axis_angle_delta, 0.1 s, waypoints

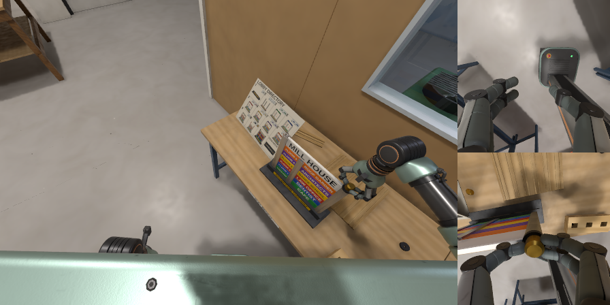R 386 -428 328, 0 0 -100, -87 -49 0, 20, tips 0 -19 129, 12 17 131, -12 18 131. L 152 251 241, 0 3 -100, -4 -100 -3, 49, tips 0 34 146, 12 -32 146, -12 -32 146. Base. Camera 121 0 943, 55 1 -83, 2 -100 0

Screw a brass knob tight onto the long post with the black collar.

right position: -0.1 0.0 0.0; rotation: 0.13 -0.28 0.95 0.2; gripper: 2.7; thumb: 0.0 -0.4 0.0; index: 0.0 0.3 0.0; middle: 0.0 0.3 0.0
left position: 0.0 0.0 0.0; rotation: 0.04 0.05 1.00 0.5; gripper: 5.0; thumb: 0.0 -0.1 0.0; index: 0.0 0.0 0.0; middle: 0.0 0.0 0.0
base: 0.0 0.0 0.0
